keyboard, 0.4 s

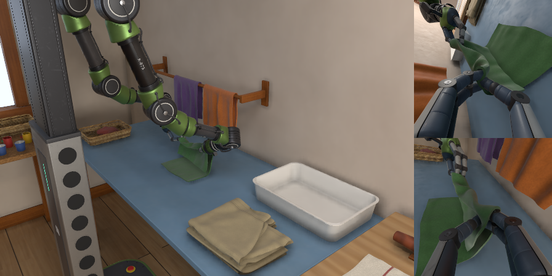R -16 681 1558, -17 43 89, 91 -27 30, 0, tips 0 -6 145, 12 3 148, -12 4 147. L -146 696 1712, 63 45 -63, -55 84 5, 0, tips 0 3 140, 12 -5 144, -12 -5 144. Base. Camera 811, -1 38 93, 100 3 0

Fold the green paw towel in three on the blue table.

R> a39 f19 s35 k1 q9 l9 L> a31 f19 s28 i6 e5 l3
